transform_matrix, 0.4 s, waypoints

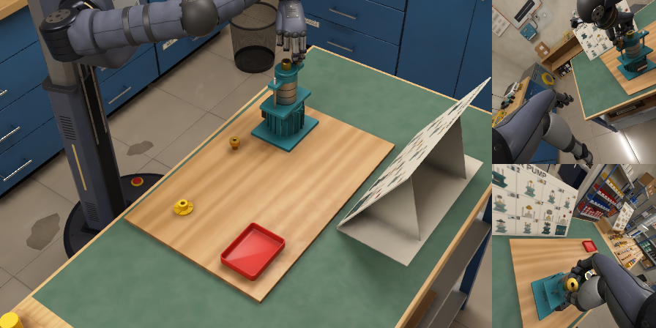R 579 18 238, 0 -1 -100, 35 -94 1, 20, tips 14 30 124, 23 65 125, 6 64 124, -10 40 63, -21 39 57. L 392 329 331, 0 0 -100, -99 17 0, 96, tips 15 12 123, 21 -106 124, 4 -106 125, -13 -107 122, -28 -104 102. Base. Camera 908 -1399 1261, -23 68 -70, 96 29 -3
right matrix: 0.938 0.348 0.001 0.579 0.348 -0.938 -0.005 0.018 -0.001 0.005 -1.000 0.238; gripper: 0.020; thumb: 0.014 0.030 0.124; index: 0.023 0.065 0.125; middle: 0.006 0.064 0.124; ring: -0.010 0.040 0.063; little: -0.021 0.039 0.057
left matrix: -0.171 -0.985 -0.004 0.392 -0.985 0.171 0.001 0.329 -0.001 0.004 -1.000 0.331; gripper: 0.096; thumb: 0.015 0.012 0.123; index: 0.021 -0.106 0.124; middle: 0.004 -0.106 0.125; ring: -0.013 -0.107 0.122; little: -0.028 -0.104 0.102
base: 0.000 0.000 0.000

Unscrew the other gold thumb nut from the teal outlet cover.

right matrix: 0.539 0.842 0.002 0.580 0.842 -0.539 -0.001 0.018 0.000 0.002 -1.000 0.238; gripper: 0.005; thumb: 0.017 0.047 0.119; index: 0.022 0.057 0.123; middle: 0.005 0.058 0.122; ring: -0.010 0.040 0.058; little: -0.021 0.039 0.053
left matrix: -0.170 -0.985 -0.004 0.392 -0.985 0.170 0.002 0.328 -0.001 0.004 -1.000 0.331
